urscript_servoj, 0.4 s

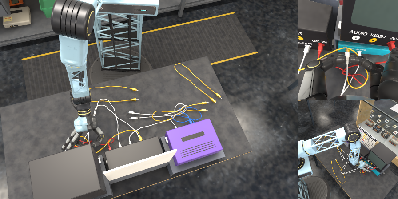R joints 8 65 -6 112 -25 -48 86, 797 -90 96, 74 12 -66, 29 -94 16, 6, tips 0 -18 158, 30 123 158, 0 11 160, -30 126 155. Torso joints 764. Base. Camera 1095 138 1374, -41 5 -91, 0 100 6
servoj([0.1341, 1.1309, -0.1053, 1.9587, -0.4295, -0.8390, 1.5015])
rq_move(245)
set_thumb([0.000, -0.018, 0.158])
set_index([0.030, 0.123, 0.158])
set_middle([0.000, 0.011, 0.160])
set_ring([-0.030, 0.126, 0.155])
set_torso([0.764])
set_base([0.000, 0.000, 0.0000])

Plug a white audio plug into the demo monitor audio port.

servoj([0.1751, 1.0962, -0.0992, 1.9758, -0.4760, -0.8751, 1.5085])
rq_move(255)
set_thumb([0.000, 0.005, 0.143])
set_index([0.030, 0.125, 0.156])
set_middle([0.000, -0.022, 0.134])
set_ring([-0.030, 0.126, 0.156])
